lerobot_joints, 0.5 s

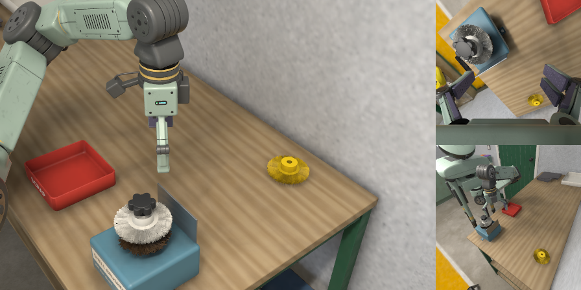R joints -59 113 54 115 53 109 129, 560 -40 1060, 0 0 -100, 33 94 0, 120. Torso joints 591. Base. Camera 312 -716 1610, 37 70 -60, 90 -44 4
{"j1.pos": -59.0, "j2.pos": 113.0, "j3.pos": 54.5, "j4.pos": 114.9, "j5.pos": 52.5, "j6.pos": 108.9, "j7.pos": 129.4, "grip.pos": 100, "t1.pos": 591.4, "forward.pos": 0.0, "left.pos": 0.0, "turn_left.pos": 0.0}

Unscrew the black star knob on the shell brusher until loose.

{"j1.pos": -56.2, "j2.pos": 115.8, "j3.pos": 53.0, "j4.pos": 119.3, "j5.pos": 48.4, "j6.pos": 105.2, "j7.pos": 121.0, "grip.pos": 64, "t1.pos": 591.4, "forward.pos": -0.1, "left.pos": 0.0, "turn_left.pos": 0.0}
